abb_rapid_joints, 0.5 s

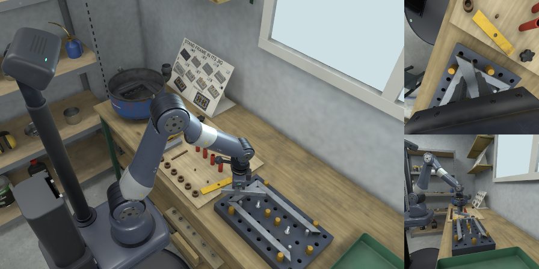R joints 19 32 96 1 52 25, 455 -133 127, 0 1 -100, 70 72 1, 24. Torso joints 463. Base. Camera -157 -660 1169, 46 56 -68, 78 -63 1
MoveAbsJ [18.9,32.5,95.7,0.7,51.9,24.9], vmax, fine, tool0;
g_MoveTo 24.4;
Set_torso [463.5];
Set_base [0.0,0.0,0.0];

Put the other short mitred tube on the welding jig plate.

MoveAbsJ [31.7,39.7,83.1,0.0,57.2,-8.5], vmax, fine, tool0;
g_MoveTo 0.4;
Set_base [0.0,-0.1,0.0];
